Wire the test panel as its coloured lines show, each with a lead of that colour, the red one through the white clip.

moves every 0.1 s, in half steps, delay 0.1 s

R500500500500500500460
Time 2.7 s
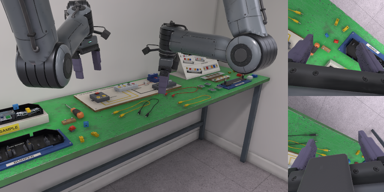C521 R521580475494600502482501402094e569527399 L451562462508600503457506410094e449531374

R500500506504494499460 L497500494500494500500
R500502514510486496460 L491498483500484500500
R499504527520470491500 L483498466501468501500
R496506541528454488500 L472500448503452500500
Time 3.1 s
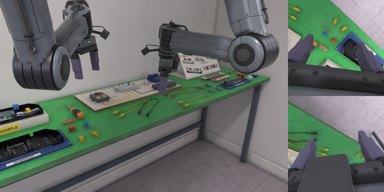C521 R521580477496600507490507401094e570527400 L449561460508600504465506407094e448531372

R492504551537438485500 L465500430504436499500
R482502555542428483500 L458496417504422499500
R474502555544420484460 L455496411504416496500
R465500550542418485463e557476547 L454496413506418494500
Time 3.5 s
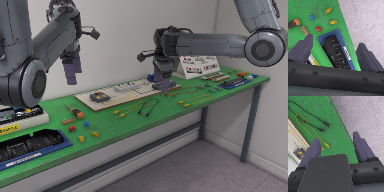C521 R519581489498594534540532414064e583524410 L441561443505599511517510402094e441534356

R457500536539418485500e560472556 L454498410506418494500
R458502529537416485500e553470555 L454498413506416491500
R455504515532418490500e547468552 L454496413507416490500
R455508503528418491500e546464559 L455496411508418489500
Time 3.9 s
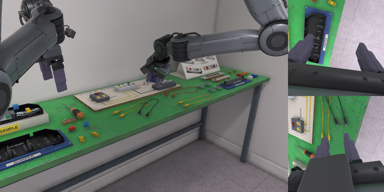C521 R510582497479582553584543466034e595519421 L430560424502598518573511432094e435533335

R459512493524418490500e542462566 L455496411510418487500
R464514485520416491500 L454498413508418486500
R471518475515418493500 L454498413510418484500
R481520468511420494500 L455496414511418483500
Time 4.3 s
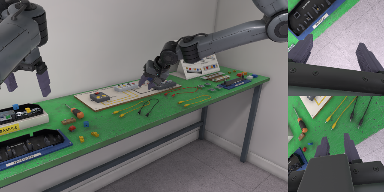C521 R501585494453576545588537530034e604511435 L420559404499597525599504490094e441528315

R494522460506422494500 L454498413510420481500e626492500
R505524455503424494500 L452498414511420480500e656498546
R516524455497428494500 L455498411512420479500e642500583
R528522452491430494500 L455500409512420476500e590502585
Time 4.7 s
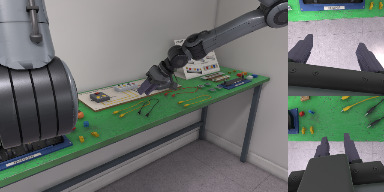C521 R501591484438577511553531579034e608500455 L408558382495594534582484556094e475527321

R533516457489438494500 L457500416511426477500e543506576
R536510463486448495500 L462500427511438480500
R532506470487462496500 L472500445510452484500
R522504480491476497500 L481500465506468489500e492506514
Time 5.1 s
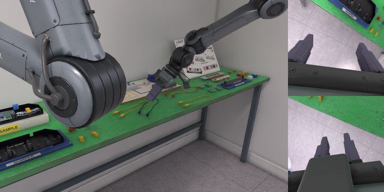C521 R509593475442579480520538591034e606495465 L400557366492592539543468584094e479528331

R514502489496486499500 L490502482503484491500e497504514
L497502494501494496500e500500508
L500500500
hold
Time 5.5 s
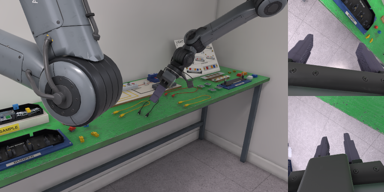C521 R511593474444579475514539591034e605494466 L398557364492591540535465587094e479529333

hold
Le497500492
Le490500476
hold
hold
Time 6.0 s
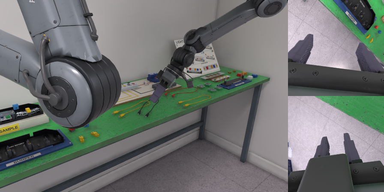C521 R511593474444579475514539591034e605495466 L399557364492592539535465587094e478528330

hold
hold
R500500500
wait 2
B503498499
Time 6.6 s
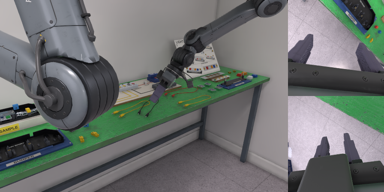C521 R511593474444579475514539591034e605494466 L399557364492591540535465587094e478528330

B509495497
B517491495
B524487492
B530483490
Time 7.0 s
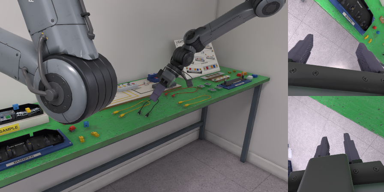C521 R511593481443579476516539591034e605494472 L397557373493591540536465586094e476528338

B536480488
B541477487
B546474485
B551471484
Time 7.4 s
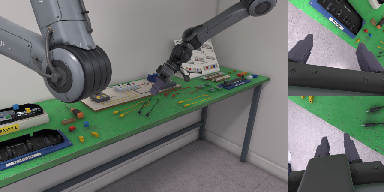C521 R511593498443579478519539590034e605494484 L394557393494591540539465585094e472528353

B554469482
B557467481
B559466481
B560466481
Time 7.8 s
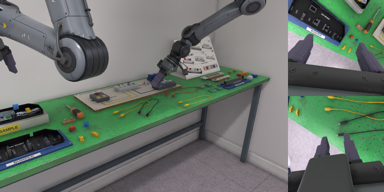C521 R514593529441579481525539589034e607494511 L390557432497591540545465583094e465528390

B560466480
B560466480
B558466481
B556468482
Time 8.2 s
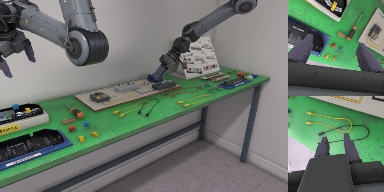C521 R518593559440579485530539587034e610494535 L389557470499591540550465580094e461528423

B553470483
B550472484
B546474485
B541477486
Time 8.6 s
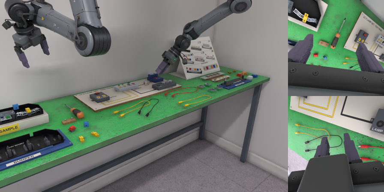C521 R522593581440579488534539586034e613494550 L389557498501591540553465577094e459528444

B535480488
B529483491
B523487493
B516491495
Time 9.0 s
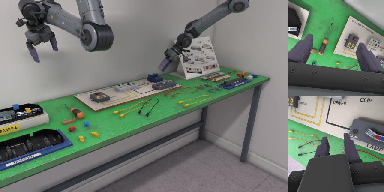C521 R527593597439579490537539584034e616494565 L391557518502591540556465576094e459528464

B509495497
hold
hold
R504506496487512499520
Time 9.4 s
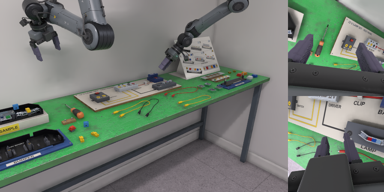C521 R528593600439579490537539584034e617494569 L391557523503592540556465575094e459528470

R510512496475524497500
R513516496467532496500
R514518494460536495500
R517520491456538493500
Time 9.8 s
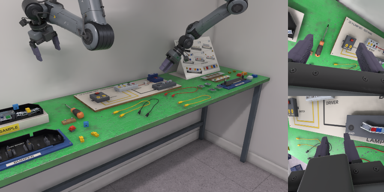C521 R530596599439578486553553566041e616496568 L391557522503591540556465575094e459528470

R517520494456540491500
R515522493457538489500
R517522491457538489500
R517520491456538488500
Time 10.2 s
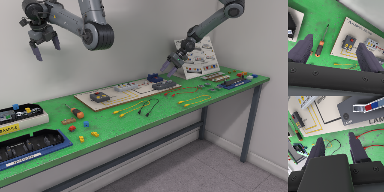C521 R533601597438576479571565527054e613501567 L391557523502591540556465575094e459528470

R515520493456538485500
R515520493456536485500
R517520491456536485500
R518520493456536482500
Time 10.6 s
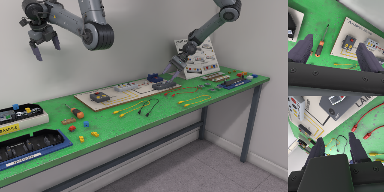C521 R538606595439573470579557477054e608507567 L391557523502591540556465575094e459528470

R515520493457536481500
R515520493459536479500
R517520491457534478500
R518520493459534476500e478510523
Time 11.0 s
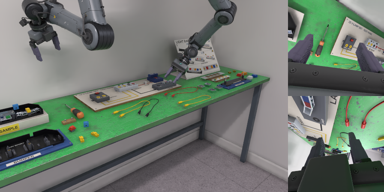C521 R541610593441571462574531441054e602511570 L391557522502592540556465575094e459528470

R515518493462532476500e482506524
R516516496467526479500e482506521
R510512496474520483500e485504519
R504506499486512492500e492500511
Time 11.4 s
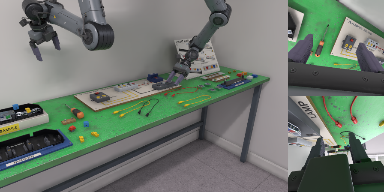C521 R544614592443570456562502422054e598512575 L391557523502591540556465575094e459528470

hold
R501502499
hold
R499502499501498499480
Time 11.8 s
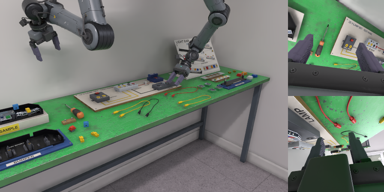C521 R545614592443569456561500421054e598512575 L391557523502591540556465575094e459528470

R490510490501494499500
R481520479500490500500
R473524473500488500500
R471524475500488500500
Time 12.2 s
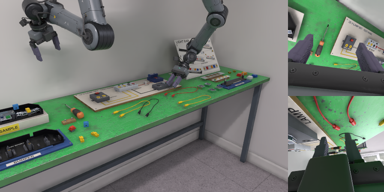C521 R541618588446570453566500425034e594515576 L391557523502591540556465575094e459528470

R474526475500488500500
R476528476500488500500
R481530482501492499500
R490528490501496499500
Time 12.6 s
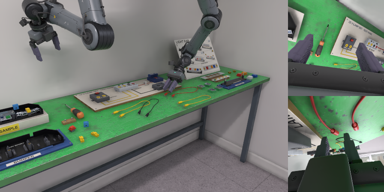C521 R536623584450569448572500430034e589518577 L391557523502591540556465575094e459528470

R499520496
R499510499500500500466
R499504501
R500504500500500500500
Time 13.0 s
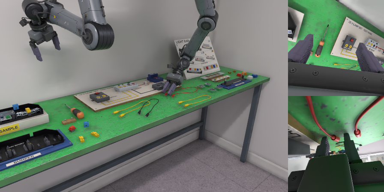C521 R535626583451570448572500431034e585519578 L391557523503591540556465575094e459528470

hold
hold
hold
R499498499
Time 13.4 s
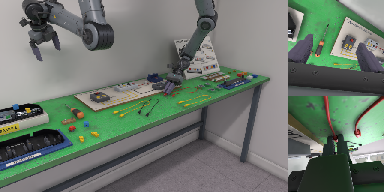C521 R535626583450569448573500431011e584520578 L391557523503591540556465575094e459528470

R496476504506496506500
R496446513513492513500
R497424525523488520500
R493416535531484528500
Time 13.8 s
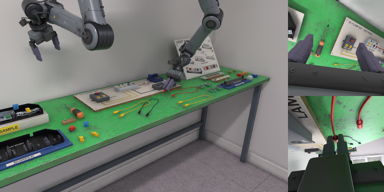C521 R534619585449570451575509435011e591517576 L391557523503591540556465575094e459528470

R489432543537480531500
R488452550541478532500
R486468551546478531500
R489478551548476528500
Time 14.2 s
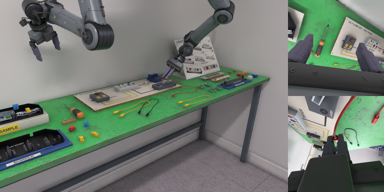C521 R532605596438571465578548459011e605508572 L391557523503591540556465575094e459528470

R491486552550476523500
R489492554550478521500
R491494555551478516500
R492494554554478513500
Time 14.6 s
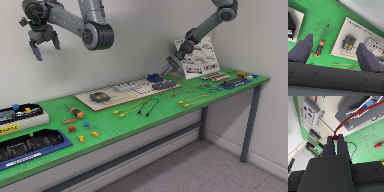C521 R530602607433571479573567491011e607506572 L391557523503591540556465575094e459528470

R492494554554476511500
R492496554554476508500
R491496555555476504500
R492494554555478501500
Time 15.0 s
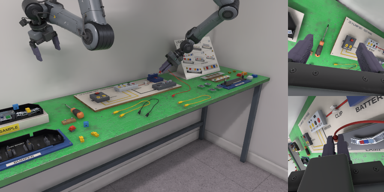C521 R528601619430571496566567533011e608504572 L391557523502591540556465575094e459528470

R494494552554478497500
R494496552554476494500
R492502554554476491500
R491510552552476487500
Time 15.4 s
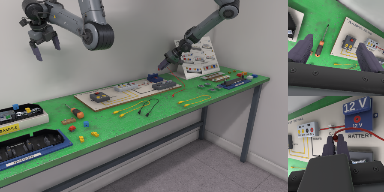C521 R527600631432572513559544568011e609503573 L391557523503591540556465575094e459528470

R488522550551476485500
R488534544546478484500
R488542533537484485500
R489544520524488490500
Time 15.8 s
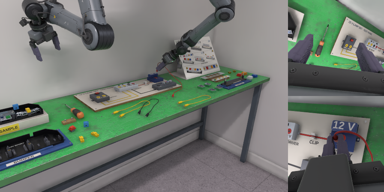C521 R525606641436572528548509587011e605506575 L391557523502591540556465575094e459528470

R493530507511494494500
hold
hold
hold
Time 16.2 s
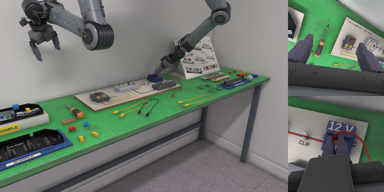C521 R523611643438572531545500589011e600510576 L391557523502591540556465575094e459528470

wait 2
R501500501
hold
R501500501
hold
